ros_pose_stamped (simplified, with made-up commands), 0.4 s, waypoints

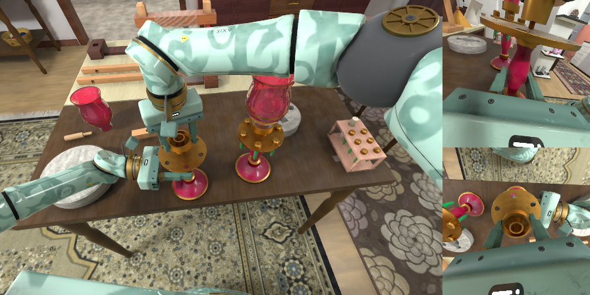R 426 139 215, -1 0 -100, -49 87 0, 53. L 427 136 97, 16 -98 -11, -99 -16 0, 38. Base. Camera 136 9 599, 59 7 -80, 12 -99 0
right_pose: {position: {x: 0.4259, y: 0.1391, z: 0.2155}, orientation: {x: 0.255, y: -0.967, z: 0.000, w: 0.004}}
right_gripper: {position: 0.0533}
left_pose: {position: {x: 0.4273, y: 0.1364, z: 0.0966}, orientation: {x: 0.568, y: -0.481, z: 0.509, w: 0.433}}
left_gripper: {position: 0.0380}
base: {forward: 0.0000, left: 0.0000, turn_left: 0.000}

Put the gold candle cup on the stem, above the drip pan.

right_pose: {position: {x: 0.4254, y: 0.1391, z: 0.2103}, orientation: {x: 0.255, y: -0.967, z: 0.000, w: 0.004}}
right_gripper: {position: 0.0432}
left_pose: {position: {x: 0.4273, y: 0.1365, z: 0.0965}, orientation: {x: 0.568, y: -0.481, z: 0.509, w: 0.432}}
left_gripper: {position: 0.0280}
base: {forward: 0.0001, left: 0.0001, turn_left: 0.000}
